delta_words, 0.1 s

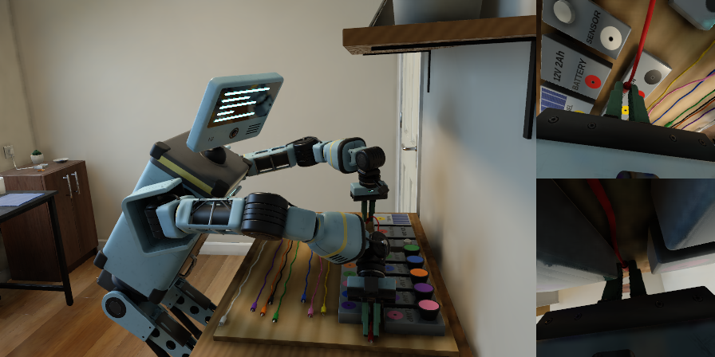R 200 601 892, -17 66 -73, 97 0 -23, 11. L 303 513 1400, -1 99 13, -100 0 -9, 11. Base. Camera 631, -1 25 97, 100 6 0

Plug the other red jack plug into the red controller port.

R left 1 down 2 tipaway 0 close 11 L near 1 close 11 B500500500
